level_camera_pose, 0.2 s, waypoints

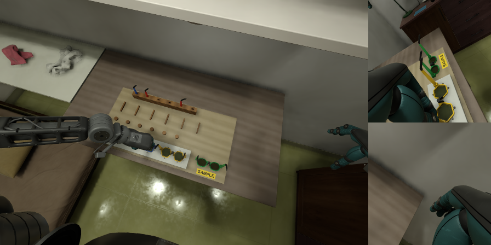R 477 481 99, 0 100 0, 30 0 96, 96, tips 15 -12 123, 21 106 124, 4 106 125, -13 107 122. L -162 656 134, 0 100 0, -99 0 11, 0, tips 15 -39 125, 17 -50 125, 7 -43 73, -10 -40 65. Base. Head 17 69. Camera 822, 0 93 36, 100 0 0
R619620275500600500530500596096t500500500i500500500m500500500r500500500 L459664284500600500401500511000t500500500i500500500m500500500r500500500 B500500500 E500500

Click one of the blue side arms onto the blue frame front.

L459665285500600500401500511000t501490497i502510497m500500498r500500498
